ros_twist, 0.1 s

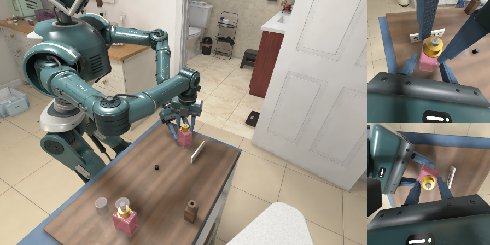R 483 -216 100, 0 0 -100, 97 -25 0, 42. L 475 -204 48, 40 -66 -63, -87 -50 -2, 57. Base. Camera 428 -905 637, 6 80 -60, 100 -3 5

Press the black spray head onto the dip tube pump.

right_twist: {linear: {x: -0.001, y: 0.001, z: 0.045}, angular: {x: 0.00, y: 0.00, z: 0.00}}
right_gripper: {position: 0.042}
left_twist: {linear: {x: -0.014, y: 0.025, z: 0.022}, angular: {x: 0.00, y: 0.00, z: 0.00}}
left_gripper: {position: 0.057}
cmd_vel: {linear: {x: 0.000, y: 0.000}, angular: {z: 0.00}}
